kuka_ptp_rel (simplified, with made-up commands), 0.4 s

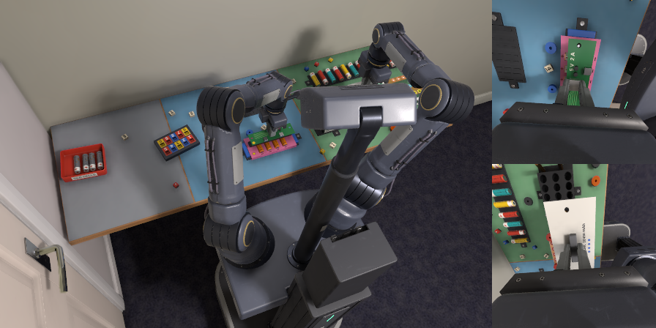R joints 45 3 31 97 -22 76 -100, 372 -382 197, 0 0 -100, -100 0 0, 13. L joints -38 41 5 95 -21 59 -34, 389 -64 81, 0 0 -100, -100 0 0, 18. Torso joints 429. Base. Camera -326 335 1202, 47 -21 -86, -35 -94 4

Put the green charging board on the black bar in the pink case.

R: GRIP(0.4)
L: PTP_REL {A1 0.19, A2 0.65, A3 -0.23, A4 0.67, A5 -0.32, A6 -1.34, A7 0.19}
L: GRIP(10.3)
